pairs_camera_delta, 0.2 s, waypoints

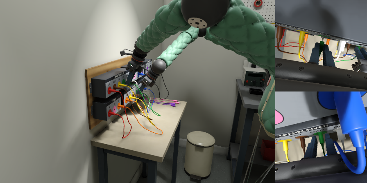R 12 -2 1291, -55 70 45, 36 -28 89, 22. L -47 -53 1080, -36 84 41, 36 -28 89, 11. Base. Camera 1321, 1 -95 -30

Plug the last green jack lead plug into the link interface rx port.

R: position x=+0 y=+0 z=+0 rotation rx=+0.0 ry=+0.0 rz=-0.1 | L: position x=-6 y=-1 z=+2 rotation rx=+0.1 ry=+0.0 rz=+0.1 grip=-11 | base forward=+0 left=+0 turn_left=+0.0
